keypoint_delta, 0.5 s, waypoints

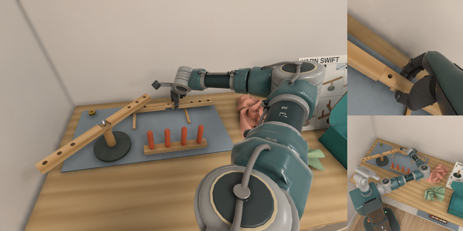R 8 513 623, 0 100 1, -14 -1 99, 24, tips 15 27 124, 23 66 125, 5 66 126, -10 40 58, -21 41 53. Base. Head -58 43. Camera 555, 0 69 73, 100 0 0

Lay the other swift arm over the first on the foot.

R491390490497499514503499484t503527490i499487496m500486495r499503497l500501498 B500500500
